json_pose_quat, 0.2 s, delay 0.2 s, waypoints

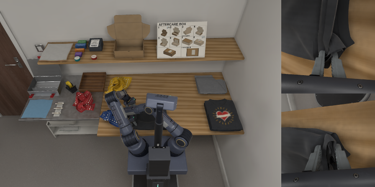R 310 193 837, -1 -46 -89, 1 89 -46, 26. L 513 192 837, 0 -46 -89, 1 89 -46, 12. Base. Camera -720 77 2449, 66 3 -75, 1 -100 -3
{"right": {"position": [0.310, 0.193, 0.837], "rotation": [0.002, -0.004, -0.972, 0.237], "gripper": 0.026}, "left": {"position": [0.513, 0.192, 0.837], "rotation": [0.001, -0.004, -0.972, 0.237], "gripper": 0.012}, "base": [0.000, 0.000, 0.000]}

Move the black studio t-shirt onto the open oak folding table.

{"right": {"position": [0.310, 0.210, 0.842], "rotation": [0.001, -0.004, -0.971, 0.241], "gripper": 0.030}, "left": {"position": [0.513, 0.209, 0.843], "rotation": [-0.002, -0.005, -0.971, 0.238], "gripper": 0.027}}
